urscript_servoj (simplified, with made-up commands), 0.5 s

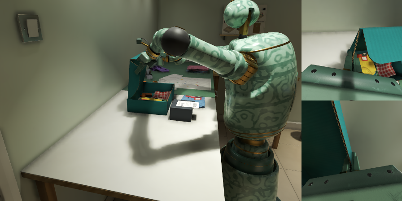R joints 99 19 -87 108 23 -94 25, 649 13 1077, 98 19 3, -3 1 100, 2. L joints 137 47 -111 117 95 -78 -90, 593 195 1020, 65 -5 -76, -10 -99 -3, 2. Torso joints 209. Base. Camera 91 1106 1266, 40 -84 -37, -91 -42 0
right: servoj([1.7353, 0.3245, -1.5264, 1.8880, 0.3994, -1.6383, 0.4398])
right: rq_move(249)
left: servoj([2.3844, 0.8257, -1.9436, 2.0416, 1.6524, -1.3631, -1.5639])
left: rq_move(250)
set_torso([0.209])
set_base([0.000, 0.000, 0.0000])

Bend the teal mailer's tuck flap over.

right: servoj([1.6939, 0.3201, -1.5961, 1.8592, 0.1566, -1.6131, 0.5086])
right: rq_move(255)
left: servoj([2.3840, 0.8261, -1.9413, 2.0377, 1.6608, -1.3596, -1.5737])
left: rq_move(255)
